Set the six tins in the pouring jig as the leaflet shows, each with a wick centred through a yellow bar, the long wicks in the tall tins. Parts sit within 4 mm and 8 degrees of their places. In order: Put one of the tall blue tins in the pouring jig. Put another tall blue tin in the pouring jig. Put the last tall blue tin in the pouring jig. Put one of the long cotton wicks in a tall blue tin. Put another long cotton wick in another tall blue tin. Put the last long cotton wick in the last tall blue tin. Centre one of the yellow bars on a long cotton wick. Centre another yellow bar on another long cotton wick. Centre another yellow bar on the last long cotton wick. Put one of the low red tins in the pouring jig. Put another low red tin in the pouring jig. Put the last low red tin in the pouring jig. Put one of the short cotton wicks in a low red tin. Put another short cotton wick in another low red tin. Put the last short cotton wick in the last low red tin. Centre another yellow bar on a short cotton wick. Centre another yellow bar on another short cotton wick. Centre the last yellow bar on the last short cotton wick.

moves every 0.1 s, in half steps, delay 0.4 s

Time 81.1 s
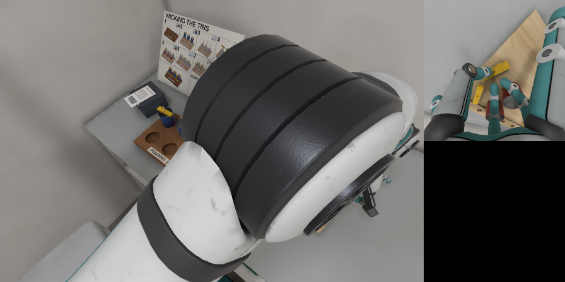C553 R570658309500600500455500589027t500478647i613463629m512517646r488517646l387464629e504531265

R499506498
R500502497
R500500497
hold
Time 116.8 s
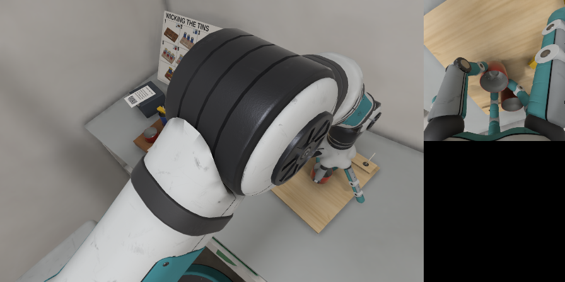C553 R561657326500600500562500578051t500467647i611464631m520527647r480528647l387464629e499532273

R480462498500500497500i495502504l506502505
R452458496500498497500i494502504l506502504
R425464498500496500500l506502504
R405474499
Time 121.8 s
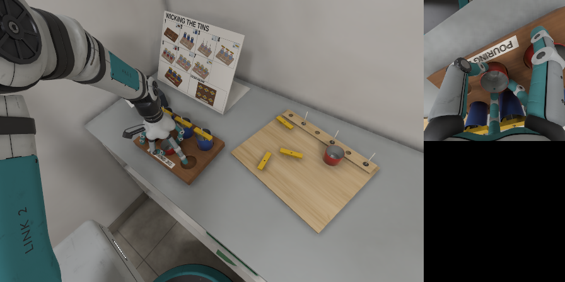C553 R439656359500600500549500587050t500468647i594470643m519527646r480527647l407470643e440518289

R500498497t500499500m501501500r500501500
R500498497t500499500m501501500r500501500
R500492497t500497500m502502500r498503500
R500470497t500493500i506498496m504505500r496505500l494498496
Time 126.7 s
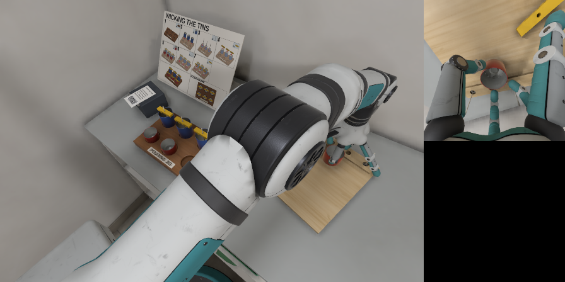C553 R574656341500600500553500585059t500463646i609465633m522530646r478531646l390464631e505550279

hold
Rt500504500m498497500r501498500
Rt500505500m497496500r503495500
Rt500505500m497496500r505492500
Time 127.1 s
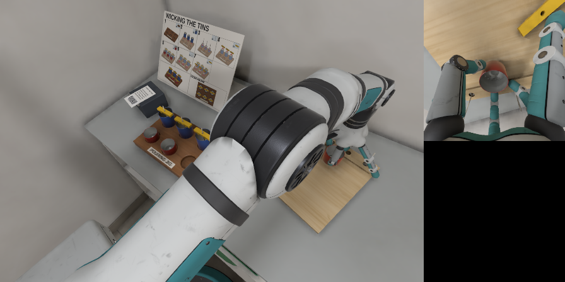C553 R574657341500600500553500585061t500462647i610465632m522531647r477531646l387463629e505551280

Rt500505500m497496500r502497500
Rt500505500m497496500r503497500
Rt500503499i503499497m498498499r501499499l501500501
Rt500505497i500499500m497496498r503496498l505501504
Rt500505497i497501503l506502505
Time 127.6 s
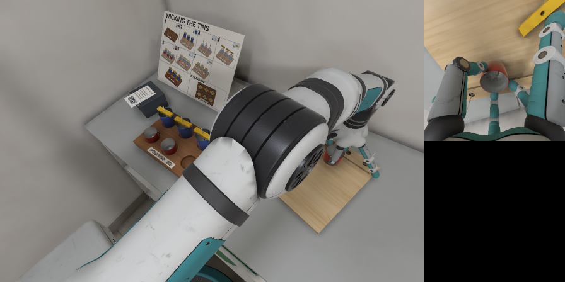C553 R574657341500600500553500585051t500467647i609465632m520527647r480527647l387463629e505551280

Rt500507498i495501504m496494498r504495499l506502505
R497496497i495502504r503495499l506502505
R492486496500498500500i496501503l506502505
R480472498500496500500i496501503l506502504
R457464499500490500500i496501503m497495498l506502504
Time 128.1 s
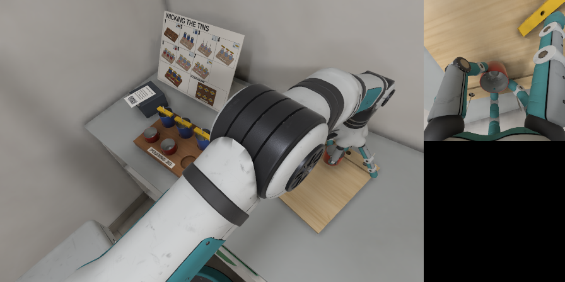C553 R574657341500600500553500585050t500467646i607465634m519527647r481527646l392465633e505551280

R428466501500482500500l506502504
R408470502500476500500l506502504
R396472501500474500500
R395474500500474500500l504501502
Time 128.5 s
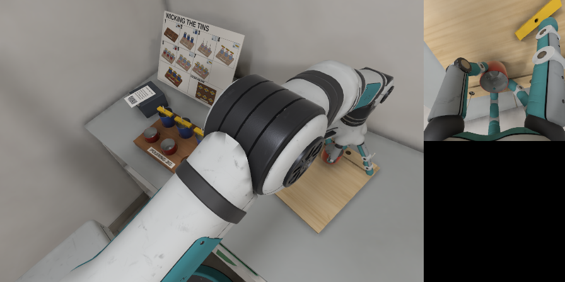C553 R570653341500600500550500587049t500468647i602467638m519526647r480526647l400467639e502544279

R393476501500474500500
R393478501498474501500
R392476499500474503500
R392476499500472503500
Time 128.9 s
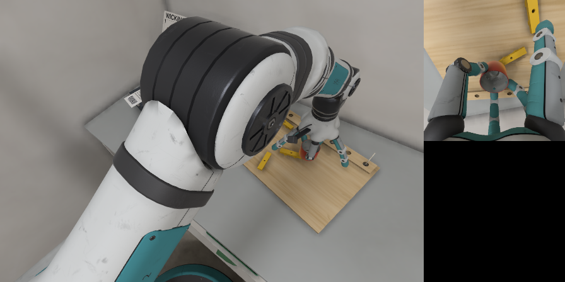C553 R548647342501600500532499595049t500468647i600467640m519526647r481526647l405469642e491528278

R393476501500472500500
R393478501500474500500
R393478501500474503500
R393476501500474503500
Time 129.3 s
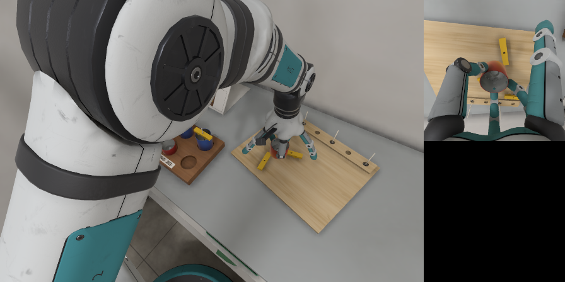C553 R525642342501600500513500599049t500468647i600467640m519526647r481526647l407469643e478517276

R393476501498474501500
R392478499500474500500
R393478501501474502500
R393482501500472503500
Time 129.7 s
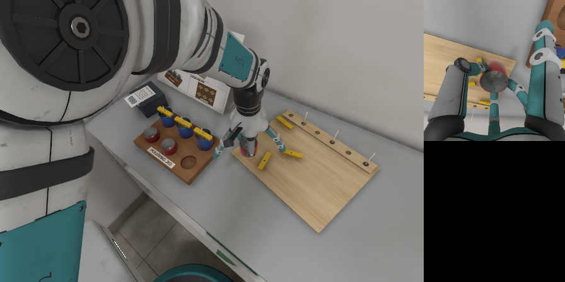C553 R502638343501600500493500600049t500468647i600467640m519526647r481526647l407469643e466509273

R392492499498472501500
R399512499498474501500
R413532500501476502500
R436548499501480502500
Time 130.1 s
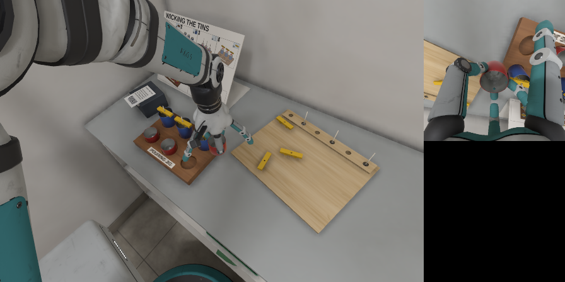C553 R478634344501600500473500596049t500468647i600467640m519526647r481526647l407469643e456504269

R462554498500482500500
R482548497498486501500
R493536498501490502500
R497520497501494502500
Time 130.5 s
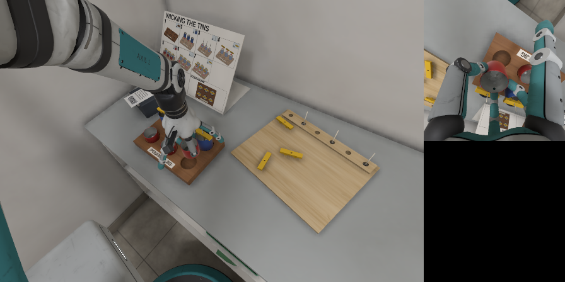C553 R459640344501600500456500590049t500468647i600467640m519526647r481526647l407469643e449505272

R499508496
hold
hold
hold
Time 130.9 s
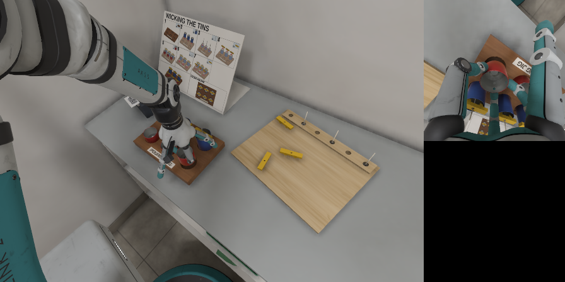C553 R457649344500600500449500586049t500468647i600467640m519526647r481526647l407469643e448509277

hold
R502512499
R503526500
R501528502
R500522500
R500512497
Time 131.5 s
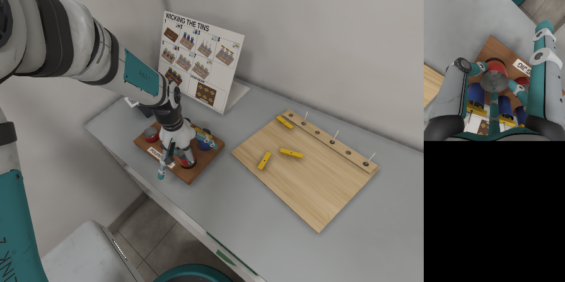C553 R457649344500600500449500586049t500468647i600467640m519526647r481526647l407469643e449509278

R502506499
hold
hold
hold
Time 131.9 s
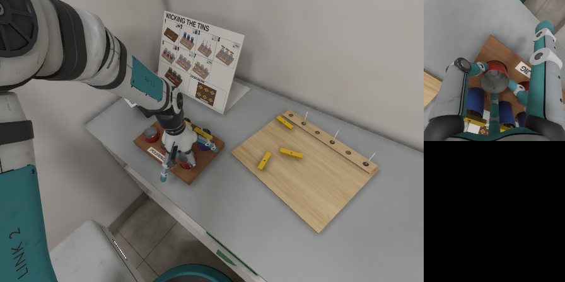C553 R457655344500600500449501586049t500467647i600467640m520526647r481526647l407469643e449512282

hold
Rt500504499m498498499r501498499
Rt500499500m500499500r501500500
Rm500501500r500501500
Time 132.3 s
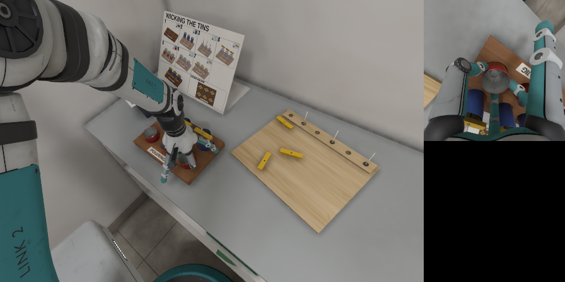C553 R457656344500600500449500586049t500467647i600467640m520527647r481526647l407469643e449513282

Rm500501500r499501500
Rt500500499m500501500r499501500
R500492497t500499500m501501500r499501500
R500472497t500495500i501500499m503504500r497504500l499500499
R500454497t500496500i506498495l490497494
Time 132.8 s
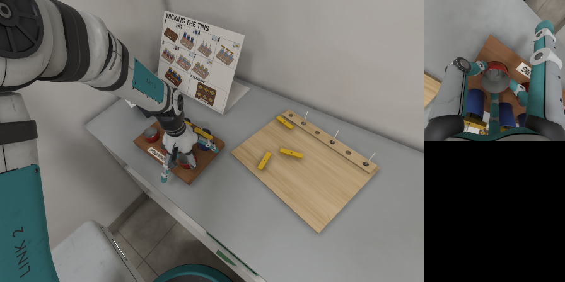C553 R457656344500600500449500586052t500466647i600467640m521528647r481527647l407469643e449512282

R500464497i508498494m501502500l485496491
Ri510497492l486496490
Ri508498493l490497492
hold
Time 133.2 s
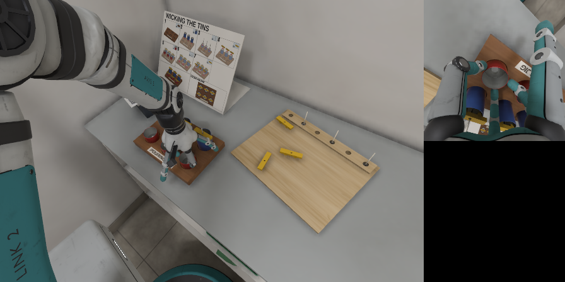C553 R457651344500600500449500586059t500462647i601467639m523531647r479529647l405469642e449510279

R502492499t500503500i503499497m498498500r501498500l495498495
R510460499t500506500m496495500r503495500
R524428503502502499500t500509500m494492500r505492500
R547422512503508497500t500511500m493491500r507491500
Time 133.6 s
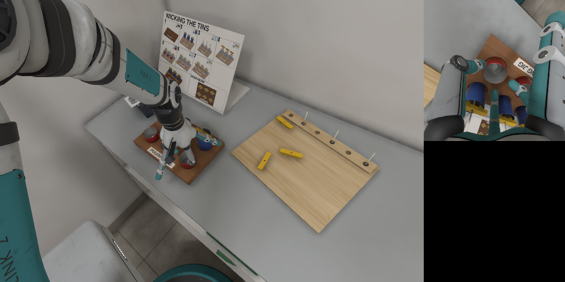C553 R457649344500600500449500586061t500461647i609465633m523531647r478531647l393465634e449509278

R571434522503514497500t500511500m493490500r507490500
R589458527502518499500t500512499i503499497m493490499r507490499
R598478530504518499500t500506499m496494499r504495499
R601494530504516499500t500506499m496495499r504495499
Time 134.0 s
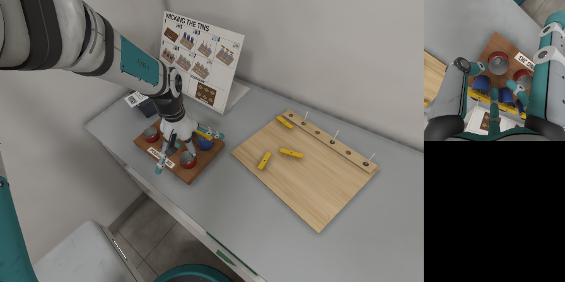C553 R463637346501600501451500587044t500470647i610465632m518524647r482524647l392465633e450505272

R600502528505516496500t500502499m498498499r502498499
R598506530505518496500t500505498i499500500m497496498r503496498l499500499
R598504530505518496500t500501500i503499497m499499500r501499500l496499496
R601504530505518496500t500501500i503499497m499498500r501499500
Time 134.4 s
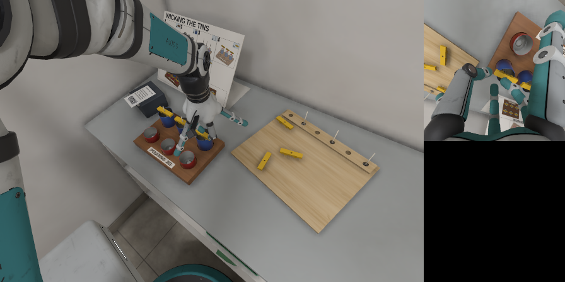C553 R483632353502600503462498593023t500481646i610464632m511516647r488516646l392465633e458507273

R601506530506518498500t500498501i505498495m501501501r499501501
R600506531506518498500t500500501m500499500r500500501
R598506530506516498500t500503499i502499498m498497499r502497499l497499498
R600506528506516498500t500499500i504499496m500499500r500500501l495498495
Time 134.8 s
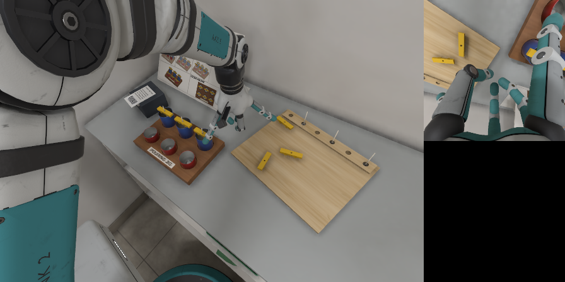C553 R505633360504600505475496597017t500484646i608465633m509513646r490514646l392465634e467514279

R600506528506518498500t500499500m501501500l496499496
R600506531506518498500t500498501i504499496r499501501l497499497
R598506530506518498500t500500501m501502501
R593510526506516498500
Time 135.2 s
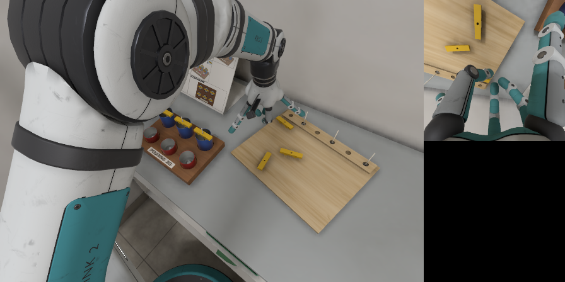C553 R527635367506600508488493599014t500485645i609465633m509512646r491513646l390464632e477525284

R583512524504514499500
R569514520504512499500
R553516516503510497500
R535516507503508497500
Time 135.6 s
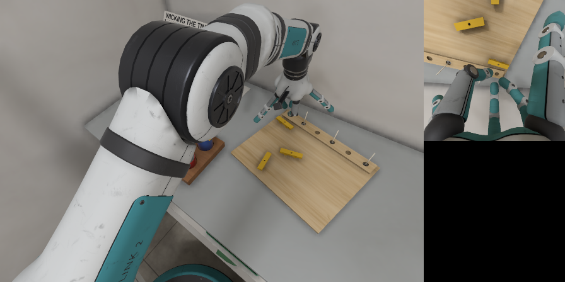C553 R548637374508599511501489599018t500483647i609465633m510514647r490513647l387463629e488540289

R518516503
R508508501502502499500
R502502499
hold
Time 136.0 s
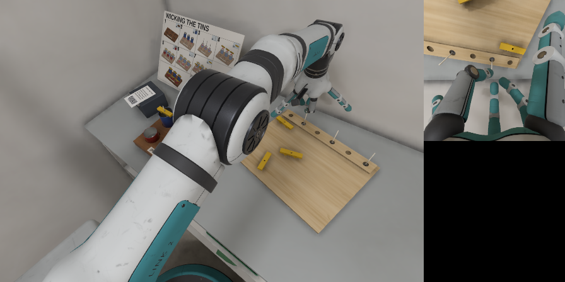C553 R560641378509599511508488599018t500483647i609465633m510514647r490513647l387463629e494556292

R500498497
hold
hold
hold
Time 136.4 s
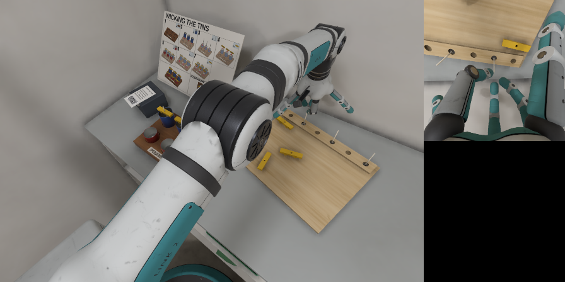C553 R561643379510599512509487599018t500483647i609465633m510514647r490513647l387463629e494558292

R499514496
R499528496
R499534496
R497526497
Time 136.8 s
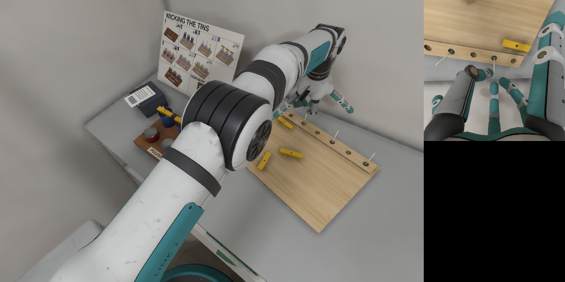C553 R561643379510599512509487599018t500483647i609465633m510514647r490513647l387463629e494558292

R497516497
R499506496
hold
hold
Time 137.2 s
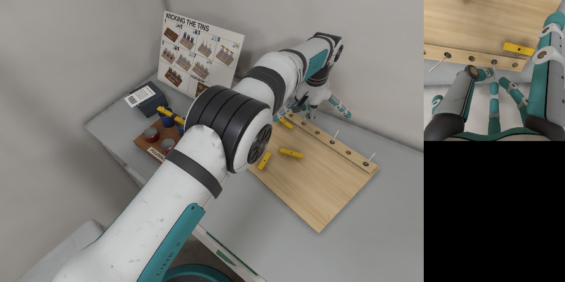C553 R561649379510599512509487599018t500483647i609465633m510514647r490513647l387463629e495561293

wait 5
R497498497t500504500m498497500r502497500
Rt500505500m497495500r503496500
Rt500505500m497495500r503495500
Rt500505500m496495500r504495500
Rt500505500m496495500r504495500
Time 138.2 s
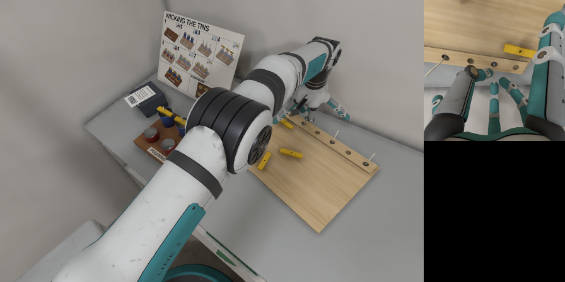C553 R561650379510599512509487599018t500483647i609465633m510514647r490513647l387463629e495562293

Rt500505500m495494501r505494501
Rt500505500m495494501r505494501
Rt500504498i503499497m495495497r505495497l501500501
R499496496i501500499m497496495l504501504
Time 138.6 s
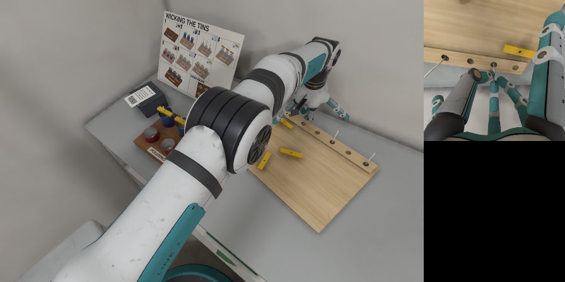C553 R561651379510599512509487599006t500489647i609465633m507509648r493509648l387463629e495561293

Rr503497495l506502505
R497484497i499500500m498498497r502498497l505502504
R490466498501500502500m498498498r502497497
R468456496501502502500l503501502
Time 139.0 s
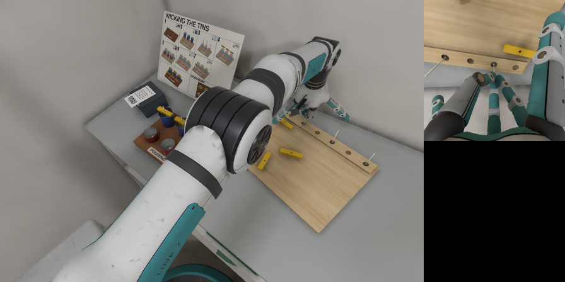C553 R561650379510599512509487599000t500492648i609465633m505505650r495505650l388463629e495561293

R435458495498506501500
R412460495498508501500
R401464495498508501500
R397466493498506504500
